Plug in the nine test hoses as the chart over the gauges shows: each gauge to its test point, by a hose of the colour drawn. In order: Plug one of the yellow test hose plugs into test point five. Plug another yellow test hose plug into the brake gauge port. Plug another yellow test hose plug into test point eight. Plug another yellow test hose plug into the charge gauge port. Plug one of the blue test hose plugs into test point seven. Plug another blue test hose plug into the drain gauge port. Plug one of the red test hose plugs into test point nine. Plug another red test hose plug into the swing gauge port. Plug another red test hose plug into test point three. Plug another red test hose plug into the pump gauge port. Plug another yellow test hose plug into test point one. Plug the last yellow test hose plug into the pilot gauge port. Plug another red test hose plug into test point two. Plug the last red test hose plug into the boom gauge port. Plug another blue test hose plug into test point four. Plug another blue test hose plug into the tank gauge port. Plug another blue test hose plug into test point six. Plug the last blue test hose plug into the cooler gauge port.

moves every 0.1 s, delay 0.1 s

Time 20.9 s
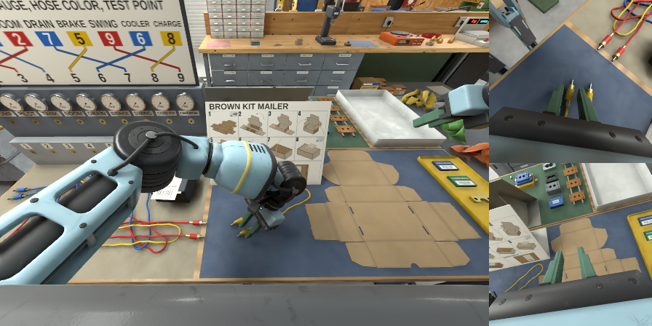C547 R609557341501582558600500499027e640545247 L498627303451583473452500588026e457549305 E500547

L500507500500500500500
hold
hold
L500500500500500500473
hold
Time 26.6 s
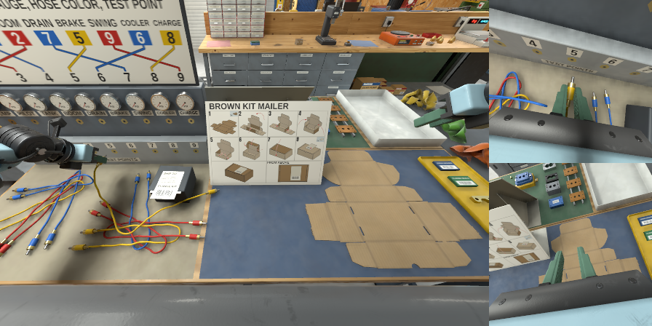C547 R609557341501582558600500499027e640545247 L371607362501583556600500499013e357541258 E500547

L500507511
hold
hold
hold
hold
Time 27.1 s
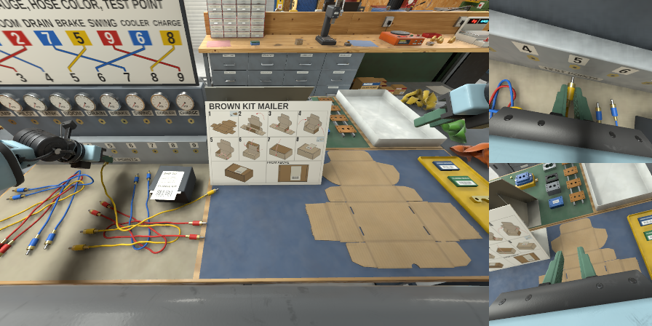C547 R609556341501582558600500499027e640545247 L370612367500583556600500499013e360543263 E500547

hold
hold
hold
hold
hold
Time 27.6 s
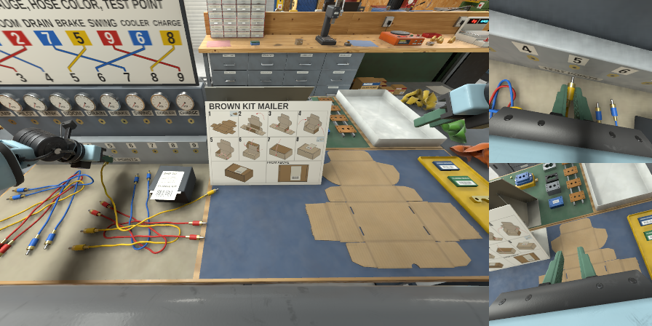C547 R609557341501582558600500499027e640545247 L370612367500583556600500499013e360543263 E500547

hold
hold
hold
hold
hold
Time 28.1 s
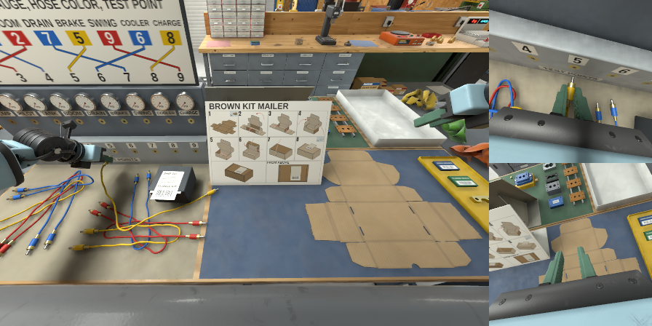C547 R609557341501582558600500499027e640545247 L370612367500583556600500499013e360543263 E500547

hold
hold
hold
hold
hold
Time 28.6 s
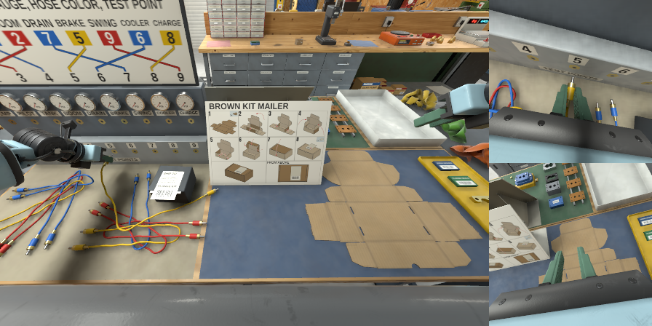C547 R609557341501582558600500499027e640545247 L370612367500583556600500499013e360543263 E500547

hold
hold
hold
hold
hold
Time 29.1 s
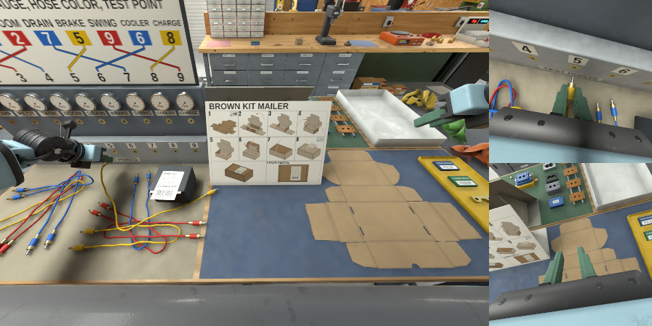C547 R609557341501582558600500499027e640545247 L370612367500583556600500499013e360543263 E500547

hold
hold
hold
hold
hold
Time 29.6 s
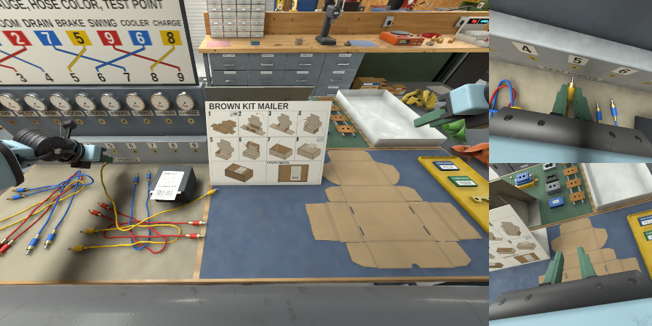C547 R609557341501582558600500499027e640545247 L370612367500583556600500499013e360543263 E500547

hold
hold
hold
hold
hold
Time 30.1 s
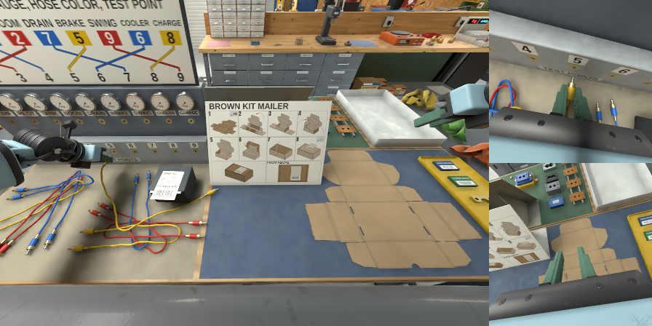C547 R609557341501582558600500499027e640545247 L370612367500583556600500499013e360543263 E500547

hold
hold
hold
hold
hold
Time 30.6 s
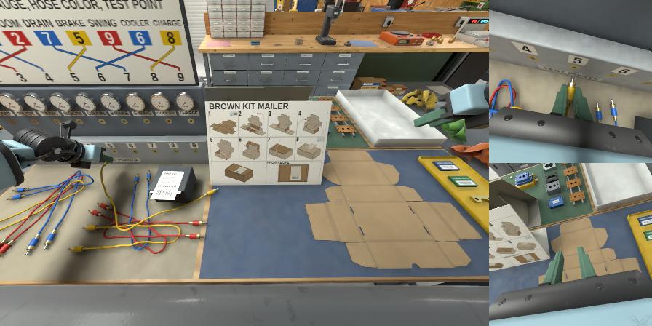C547 R609557341501582558600500499027e640545247 L370612367500583556600500499013e360543263 E500547

hold
hold
hold
hold
hold
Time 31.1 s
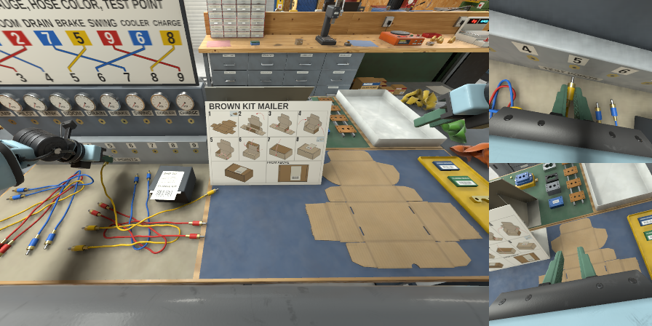C547 R609557341501582558600500499027e640545247 L370612367500583556600500499013e360543263 E500547

hold
hold
hold
hold
hold
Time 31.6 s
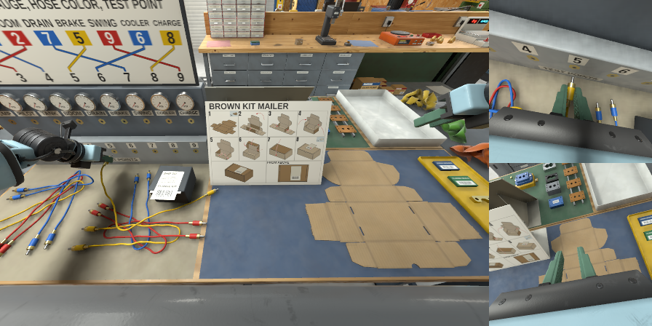C547 R609557341501582558600500499027e640545247 L370612367500583556600500499013e360543263 E500547

hold
hold
hold
hold
hold
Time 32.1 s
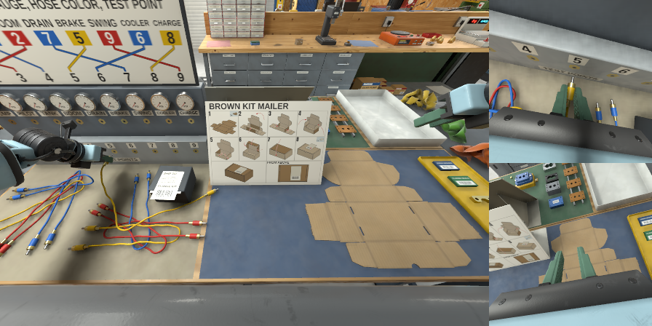C547 R609557341501582558600500499027e640545247 L370612367500583556600500499013e360543263 E500547

hold
hold
hold
hold
hold
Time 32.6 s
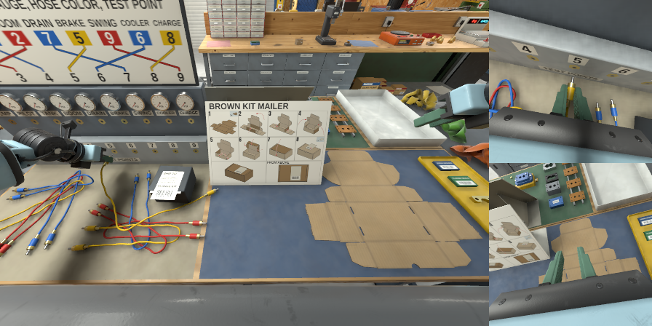C547 R609557341501582558600500499027e640545247 L370612367500583556600500499013e360543263 E500547

hold
hold
hold
hold
hold
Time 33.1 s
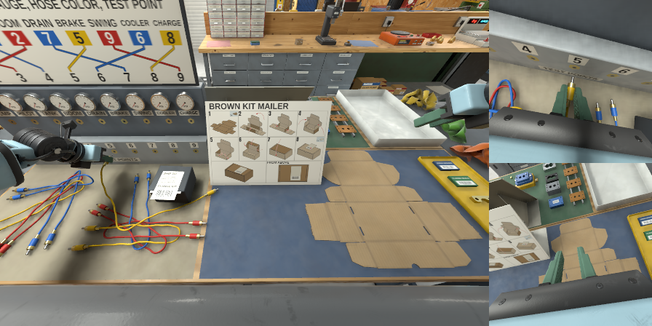C547 R609557341501582558600500499027e640545247 L370612367500583556600500499013e360543263 E500547

hold
hold
hold
hold
hold
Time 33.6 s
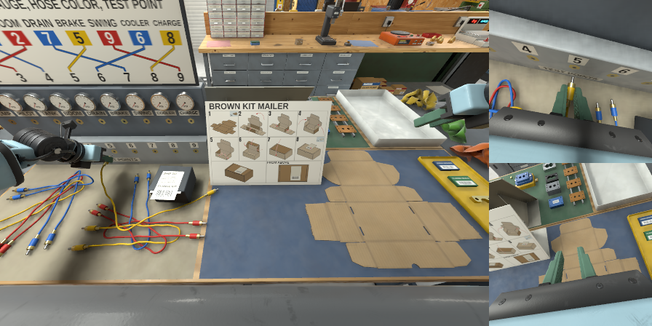C547 R609557341501582558600500499027e640545247 L370612367500583556600500499013e360543263 E500547

hold
hold
hold
hold
hold
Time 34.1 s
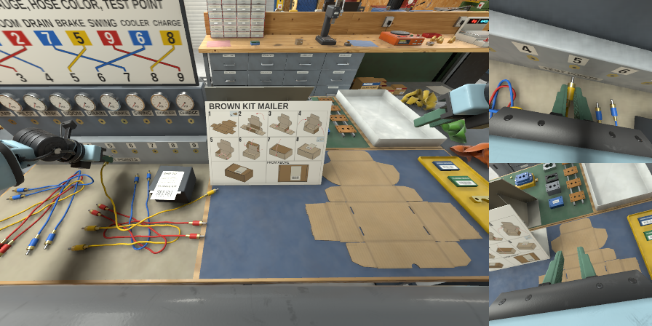C547 R609557341501582558600500499027e640545247 L370612367500583556600500499013e360543263 E500547

hold
hold
hold
hold
hold
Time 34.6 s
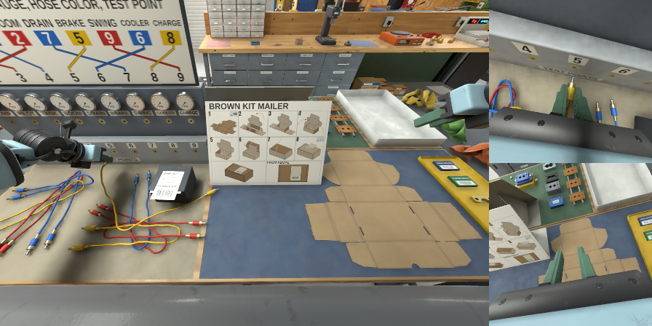C547 R609557341501582558600500499027e640545247 L370612367500583556600500499013e360543263 E500547

hold
hold
hold
hold
hold
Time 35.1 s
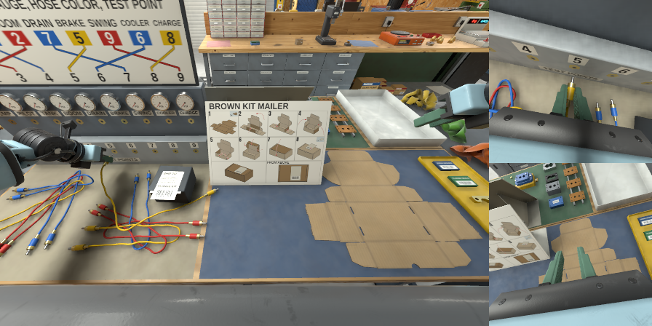C547 R609557341501582558600500499027e640545247 L370612367500583556600500499013e360543263 E500547

hold
hold
hold
hold
hold
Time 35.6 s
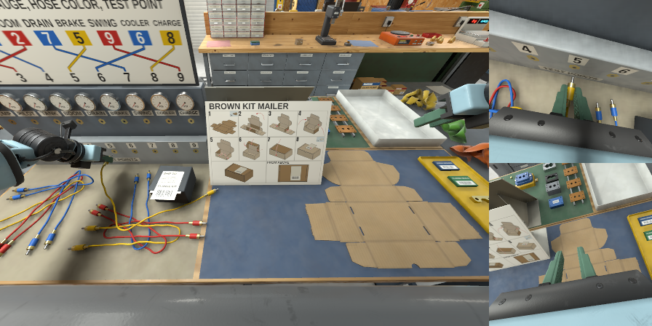C547 R609557341501582558600500499027e640545247 L370612367500583556600500499013e360543263 E500547

hold
hold
hold
hold
hold
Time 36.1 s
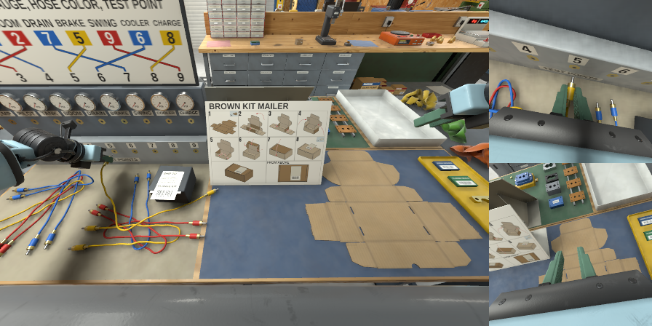C547 R609557341501582558600500499027e640545247 L370612367500583556600500499013e360543263 E500547

hold
hold
hold
hold
hold
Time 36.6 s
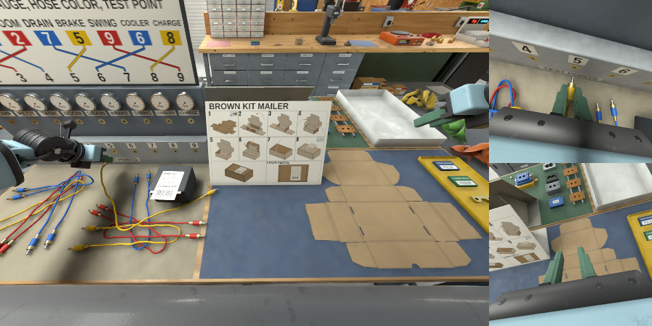C547 R609557341501582558600500499027e640545247 L370612367500583556600500499013e360543263 E500547

hold
hold
hold
hold
hold
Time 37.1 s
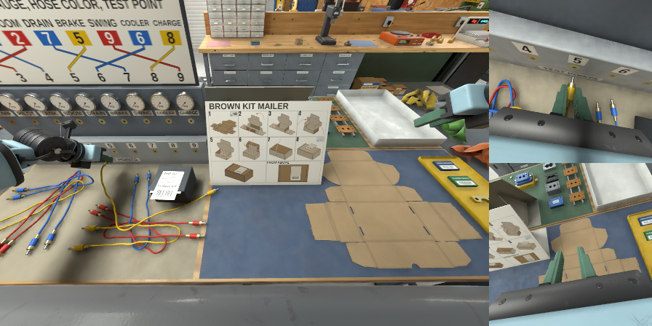C547 R609557341501582558600500499027e640545247 L370612367500583556600500499013e360543263 E500547

hold
hold
hold
hold
hold
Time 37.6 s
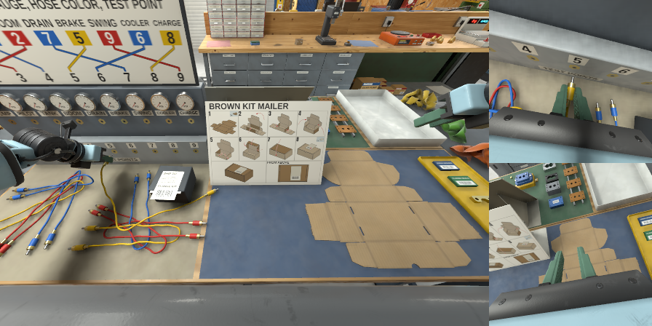C547 R609557341501582558600500499027e640545247 L370612367500583556600500499013e360543263 E500547

hold
hold
hold
hold
hold
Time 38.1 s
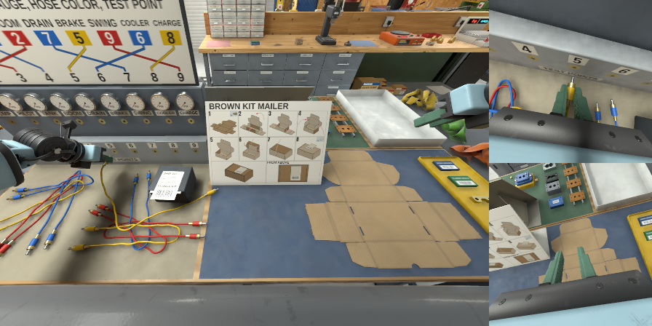C547 R609557341501582558600500499027e640545247 L370612367500583556600500499013e360543263 E500547

hold
hold
hold
hold
hold
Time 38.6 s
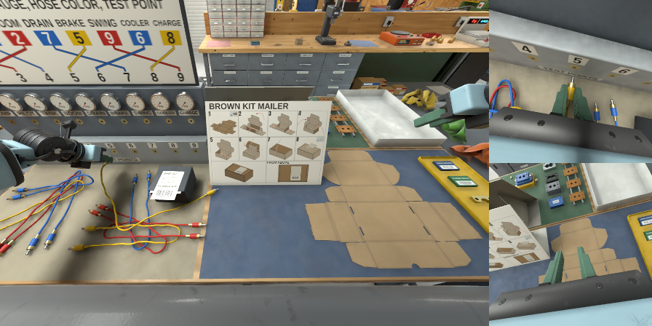C547 R609557341501582558600500499027e640545247 L370612367500583556600500499013e360543263 E500547

hold
hold
hold
hold
hold
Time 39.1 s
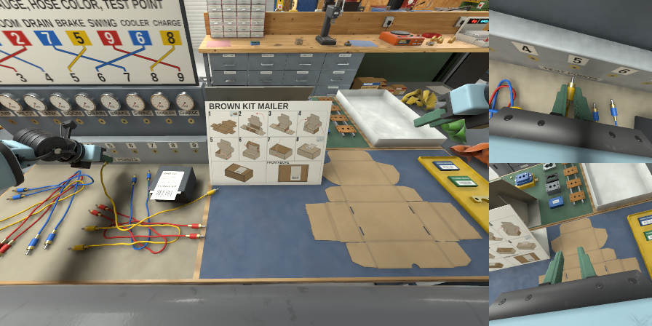C547 R609557341501582558600500499027e640545247 L370612367500583556600500499013e360543263 E500547

hold
L500501507
L499501513
L500501515
L500500514501500500500
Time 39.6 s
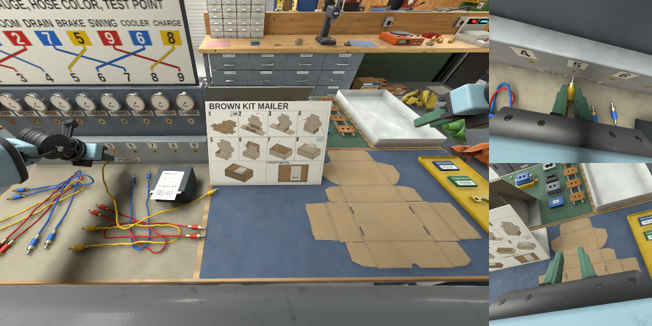C547 R609557341501582558600500499027e640545247 L370612370501583556600500499013e361543266 E500547

L500500513
L500500514
L500499517
L500499518
hold
